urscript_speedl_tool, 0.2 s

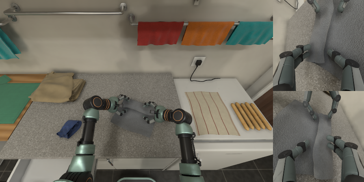R 53 641 370, -65 59 48, 16 -51 85, 45, tips 0 -32 146, 12 29 147, -12 31 146. L -63 646 419, 61 68 42, -13 60 -79, 45, tips 0 33 145, 12 -28 146, -12 -31 146. Base. Head 0 50. Camera 837, 0 77 64, 100 0 0

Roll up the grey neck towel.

speedl(in_tool([0.012, -0.012, -0.007, 0.28, -0.05, 0.21]), a=5) # right
rq_move(164) # right
set_thumb([0.000, 0.006, 0.001]) # right
set_index([0.000, 0.000, 0.000]) # right
set_middle([0.000, -0.008, 0.001]) # right
speedl(in_tool([0.007, 0.012, -0.009, -0.32, 0.00, -0.19]), a=5) # left
rq_move(163) # left
set_thumb([0.000, -0.006, 0.001]) # left
set_index([0.000, 0.000, 0.000]) # left
set_middle([0.000, 0.000, 0.000]) # left
set_base([0.000, 0.000, 0.00])
set_head([0.00, 0.00])
